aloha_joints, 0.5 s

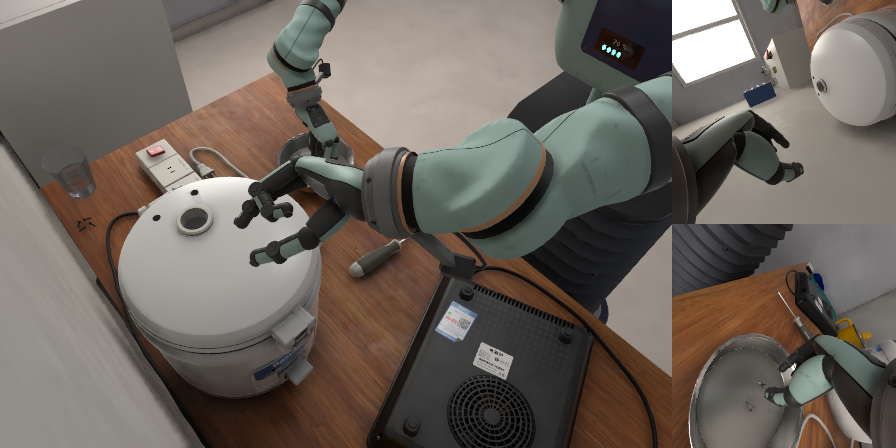R joints 19 77 -33 98 129 -62 -69, 404 -359 52, 14 -1 -99, 8 100 0, 15, tips 12 20 105, 13 59 105, 5 36 62. L joints 127 24 -136 47 35 37 19, 724 -47 427, 85 -25 -47, 28 96 0, 15, tips 13 -20 104, 13 -59 105, 5 -37 62. Torso joints 241. Camera 834 185 778, -39 -45 -80, -76 65 1
[2.211, 0.421, -2.376, 0.823, 0.611, 0.643, 0.331, 0.19, 0.013, -0.020, 0.104, 0.013, -0.059, 0.105, 0.005, -0.037, 0.062, 0.338, 1.347, -0.577, 1.713, 2.245, -1.085, -1.199, 0.19, 0.012, 0.020, 0.105, 0.013, 0.059, 0.105, 0.005, 0.036, 0.062, 0.241]

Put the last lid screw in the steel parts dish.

[2.210, 0.420, -2.376, 0.821, 0.610, 0.644, 0.332, 0.19, 0.013, -0.020, 0.104, 0.012, -0.059, 0.105, 0.005, -0.037, 0.063, 0.343, 1.426, -0.538, 1.778, 2.304, -1.110, -1.149, 0.19, 0.012, 0.019, 0.104, 0.012, 0.059, 0.105, 0.005, 0.036, 0.062, 0.241]
